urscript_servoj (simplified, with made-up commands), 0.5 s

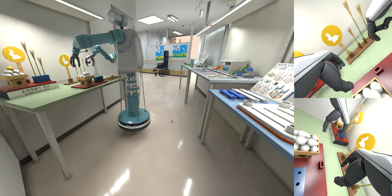R joints 54 10 -56 109 24 -94 41, 477 18 944, 0 0 -100, 91 41 0, 23, tips 15 20 124, 15 74 125, 7 43 74. L joints 78 51 -76 109 55 -63 41, 536 186 953, 0 -1 -100, -94 35 0, 56, tips 15 -11 124, 21 -82 125, 4 -82 125. Torso joints 307. Base. Camera -198 1337 1036, 1 -93 -37, -100 0 -1
right: servoj([0.9482, 0.1799, -0.9705, 1.8938, 0.4189, -1.6384, 0.7163])
right: rq_move(193)
right: set_thumb([0.015, 0.020, 0.124])
right: set_index([0.015, 0.074, 0.125])
right: set_middle([0.007, 0.043, 0.074])
left: servoj([1.3543, 0.8868, -1.3275, 1.9065, 0.9595, -1.0987, 0.7196])
left: rq_move(106)
left: set_thumb([0.015, -0.011, 0.124])
left: set_index([0.021, -0.082, 0.125])
left: set_middle([0.004, -0.082, 0.125])
set_torso([0.307])
set_base([0.000, 0.000, 0.0000])

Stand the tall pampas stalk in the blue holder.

right: servoj([0.9500, 0.1743, -0.9741, 1.8920, 0.4153, -1.6418, 0.7187])
right: rq_move(192)
right: set_middle([0.007, 0.044, 0.073])
left: servoj([1.3526, 0.8941, -1.3264, 1.9098, 0.9617, -1.0938, 0.7172])
left: rq_move(105)
left: set_thumb([0.015, -0.010, 0.124])
left: set_middle([0.005, -0.082, 0.125])
set_base([0.019, -0.073, 0.0014])
